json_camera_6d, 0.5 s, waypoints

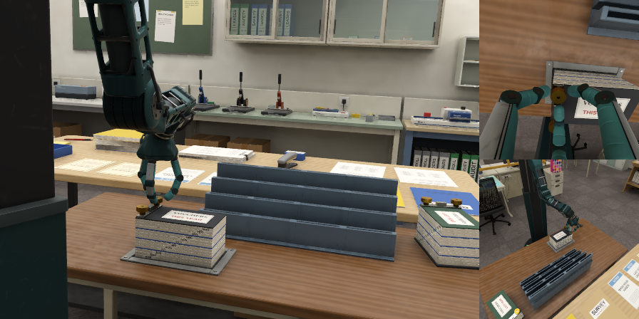R -203 88 1213, -4 98 18, 77 14 -62, 34, tips 0 -25 152, 22 13 152, -22 13 152. Base. Camera 461, 4 -98 -19
{"arm": {"position": [-0.203, 0.088, 1.213], "rotation": [0.639, -0.115, 0.760, 0.768, 0.143, -0.624], "gripper": 0.034, "thumb": [0.000, -0.025, 0.152], "index": [0.022, 0.013, 0.152], "middle": [-0.022, 0.013, 0.152]}, "base": [0.000, 0.000, 0.000]}

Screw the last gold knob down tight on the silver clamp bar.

{"arm": {"position": [-0.202, 0.088, 1.214], "rotation": [-0.405, -0.184, 0.896, 0.913, -0.034, 0.406], "gripper": 0.036, "thumb": [0.000, -0.027, 0.152], "index": [0.023, 0.013, 0.152], "middle": [-0.022, 0.013, 0.151]}, "base": [0.000, 0.000, 0.000]}
